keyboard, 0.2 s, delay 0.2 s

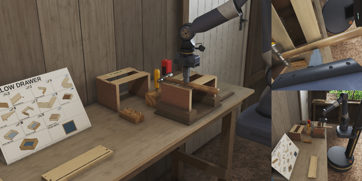R 216 509 1431, 0 100 1, 72 1 -69, 0. Base. Camera 714, -1 36 93, 100 3 0

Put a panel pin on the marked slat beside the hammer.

> a1 f1 s1
